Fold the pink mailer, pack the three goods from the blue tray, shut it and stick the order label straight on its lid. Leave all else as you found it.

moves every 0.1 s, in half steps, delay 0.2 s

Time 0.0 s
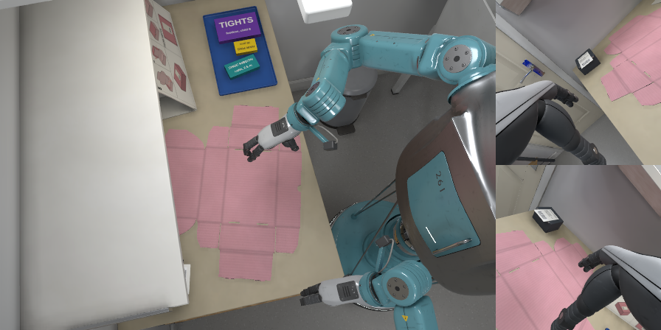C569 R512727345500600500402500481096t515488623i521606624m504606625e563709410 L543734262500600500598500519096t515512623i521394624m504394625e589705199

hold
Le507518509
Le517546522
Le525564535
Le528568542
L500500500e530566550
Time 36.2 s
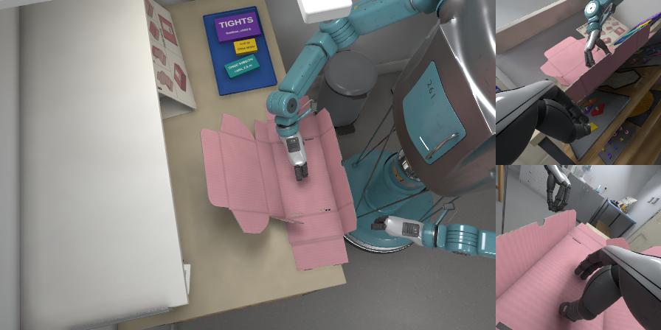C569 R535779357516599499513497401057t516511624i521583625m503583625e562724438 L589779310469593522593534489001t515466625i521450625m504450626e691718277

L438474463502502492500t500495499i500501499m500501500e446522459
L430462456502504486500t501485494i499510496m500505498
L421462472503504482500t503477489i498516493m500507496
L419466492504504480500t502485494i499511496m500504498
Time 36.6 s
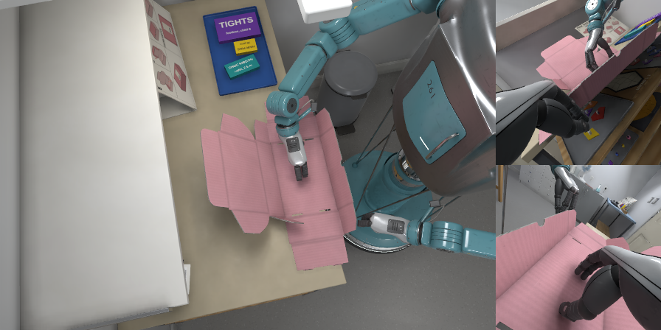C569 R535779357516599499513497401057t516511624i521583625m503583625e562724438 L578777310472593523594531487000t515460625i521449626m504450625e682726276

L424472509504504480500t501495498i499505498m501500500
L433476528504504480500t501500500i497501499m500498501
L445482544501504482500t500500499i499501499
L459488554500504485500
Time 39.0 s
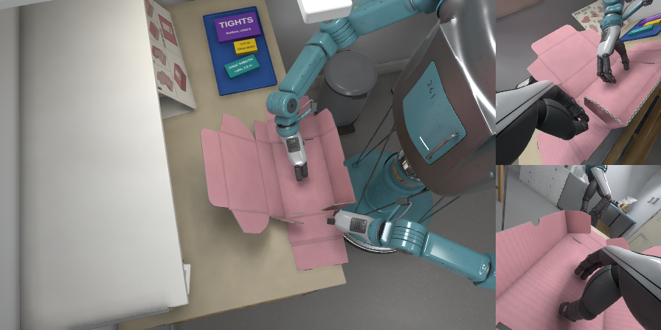C569 R535779357516599499513497401057t516511624i521583625m503583625e562724438 L560768310491596527598514484000t514459623i522450625m504451625e655734268

hold
L492502483499520489500
L487502465497540480500t501502500i500498500m500497500e432460428
R505522506 L488502448501550477500t500512501i500487502m500488501e426450426
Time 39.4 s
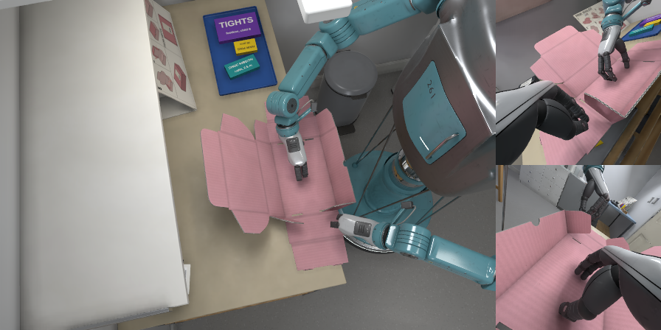C569 R535779357517599499513497401057t516511624i521583625m503583625e562724438 L561768309490596527598515484000t514459623i522450625m504451625e657733267

L497502447507550483500t500521501i500482501m500475503e444456444
L516508446516544503500t501520501i499479500m501481500e490464464
L533518453525534522500i499485499m501486499e536480486
L540524464527520537500m500494498e568498510
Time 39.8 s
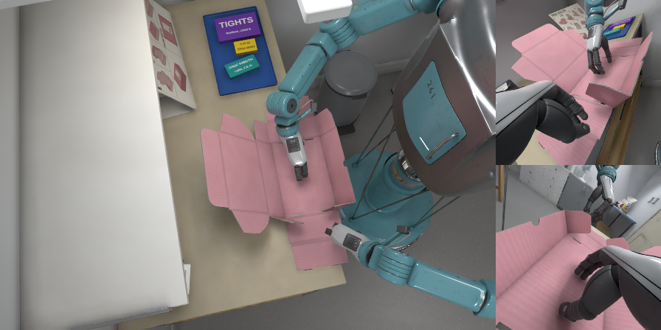C569 R535779357517599499513497401057t516511624i521583625m504583625e562724438 L561769300511595528589503454013t514468624i522440626m504440626e644724254

L537526475524506547500m500496500
L529530486520498552500
L524532490516494553500t500501500
L517532493514490552500
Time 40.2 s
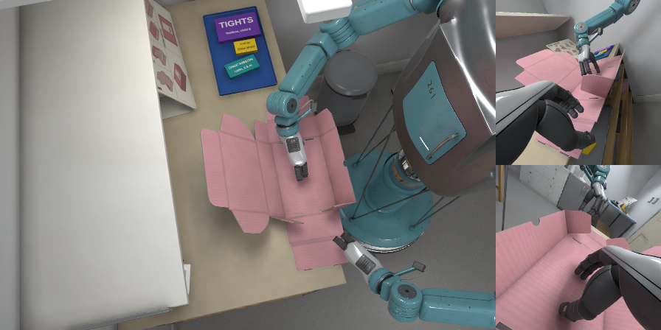C569 R535779357517599499513497401057t516511624i521583625m504583625e562724438 L567773293495590543576531443040t515481625i521425625m504425625e655723255

L509532497514490552500
L504532499511490553500
L496530499510490551500
L466518496505494533500
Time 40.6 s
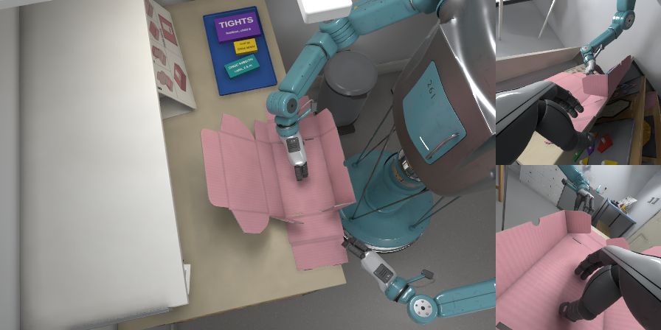C569 R535779357517599499513497401057t516511624i521583625m504583625e562724438 L570779292460576551561564453042t515482625i521425625m504425625e665734272

L440502492
L446470492498510499500
L470442495499520498500
L468422501500530500500e467480444
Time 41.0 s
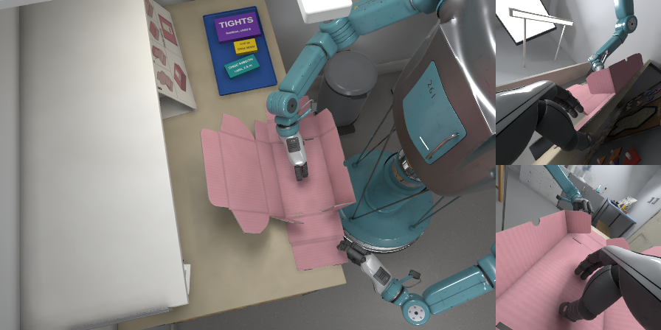C569 R535779357517599499513497401057t516511624i521583625m504583625e562724438 L563781291441561553545579459042t515482625i521425625m504425625e656741281

L456416508500534500500e442478441
L452414521502538501500e431480450
L458414537504538501500
L461418555502536501500t499498499
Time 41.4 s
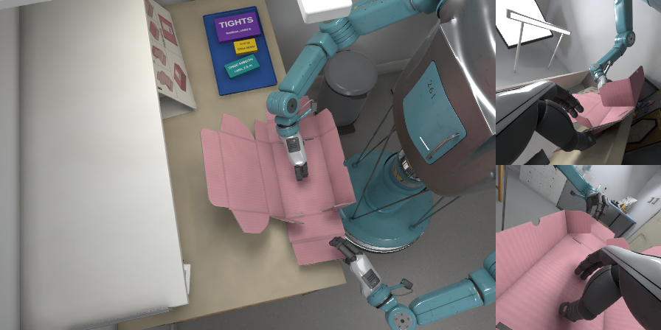C569 R535779357516599499513497401057t516511624i521583625m504583625e562724438 L556767291452561562537579451043t516483625i521425625m504425625e648737271

L460426570500534500500
L463442581500528500500t499497499
L465456590500522500500
L469474597496516499500t500497500
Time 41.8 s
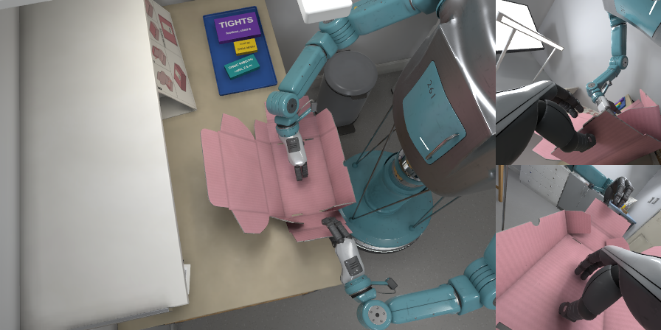C569 R535779357516599499513497401057t516511624i521583625m504583625e562724438 L549750302470561573523579444043t515483624i521425625m504425625e634735266

L472488600490510497500
L479506598487504496500
L483518593482502497500e475504522
L485528585482500497500e477504520
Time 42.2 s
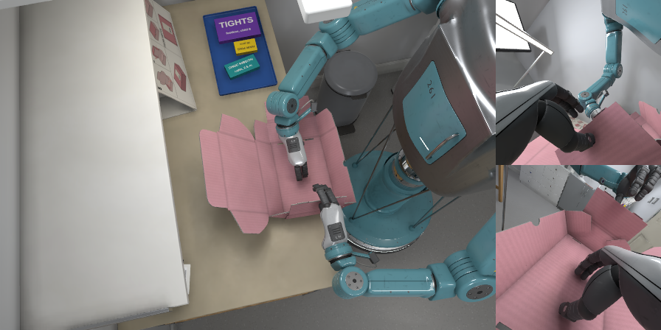C569 R535779357517599499513497401057t516511624i521583625m504583625e562724438 L543744322480564574517577438042t515482624i521425625m504425625e623736271

L487528565485500495500
L496512520490498497500
L503490470498496499500
L506480443502494501500
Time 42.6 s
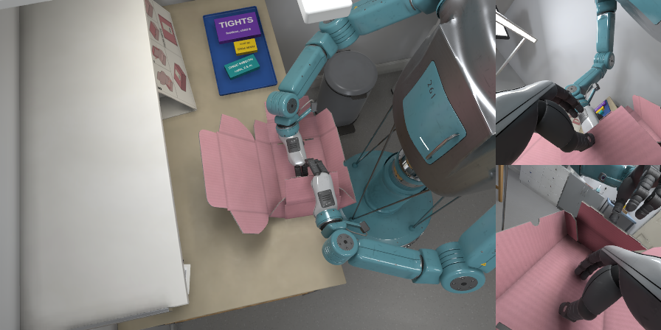C569 R535779357517599499513497401057t516511624i521583625m504583625e562724438 L540749339483573566518568429042t515481624i521425625m504425625e618737275

L508478440504494501500t500501501
L508486440504494501500
L511496436504492501500
L509500434504490501500t501501500
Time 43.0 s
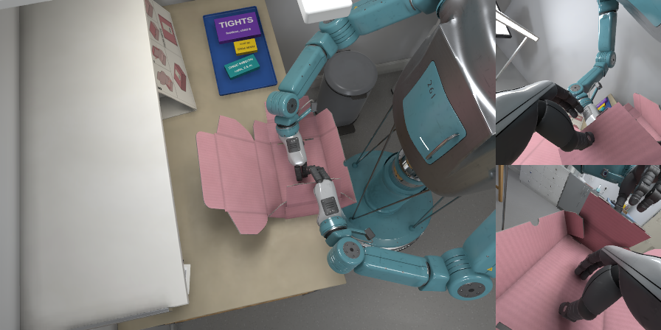C569 R535779357517599499513497401057t516511624i521583625m504583625e562724438 L541745330480573565521568430040t515480624i521425625m504425625e621735270

L512502431504488501500
L516508419501482498500
L522514406495476496500
L525510403487474494500
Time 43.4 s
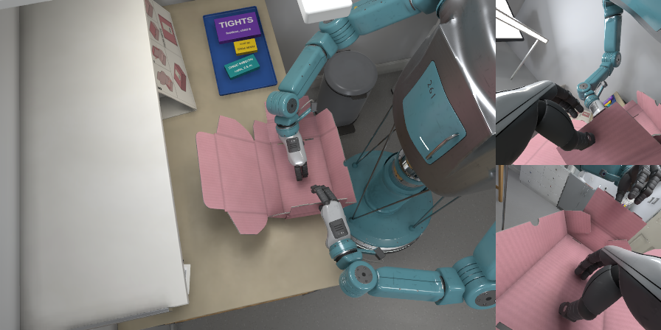C569 R535779357517599499513497401057t516511624i521583625m504583625e562724438 L543744317475571565525570433041t515481625i521425625m504425625e628733266

L524504413482474490500
L514500446488482492500
hold
hold
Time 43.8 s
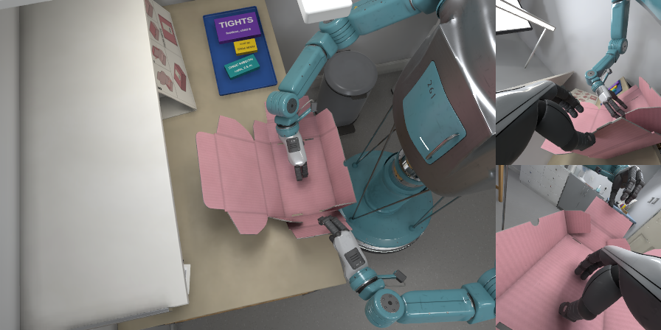C569 R535779357517599499513497401057t516511624i521583625m504583625e562724438 L548746297467577555540564434042t515481625i521425625m504425625e640729258

hold
hold
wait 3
R505492506i500501500m500501501 L504482472t500505500i500495500m500495500e504482480
R505462510t500503501i500497500m500498501 L504464451498502499500t500509500i500491500m500491500
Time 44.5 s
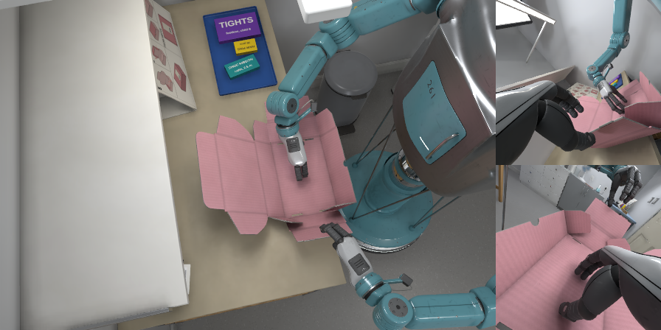C569 R535779357517599499513497401057t516511624i521583625m504583625e562724438 L549746294467579552542562434042t515481625i521425625m504425625e642728257

R500428527504510495500t500506500i500495500m501495500 L493464469494508498500
R497414551509520490500 L478478510490514499500
R490416570512528489500t500504500i500495500m500495500 L476498553486516498500
R484428581511530491500t500504500i500495500m500495500 L479514584484518497500
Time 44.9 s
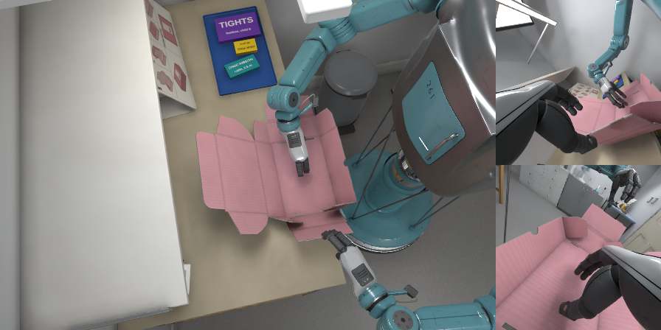C569 R536772360518598500511498401054t515513624i521581625m504582626e561722442 L549741288468580552541561432056t515488625i521418625m504418625e641724253

R479454592511532493500i500495500m500495500 L485520598480518496500
R472480602509532492500t500504500i500495500m500495500 L484520602478518496500
R466498607504536493500t500504500i500495500m500495500 L484518602475518494500
R462506608500538494500i500495500m500495500 L484518604471518491500
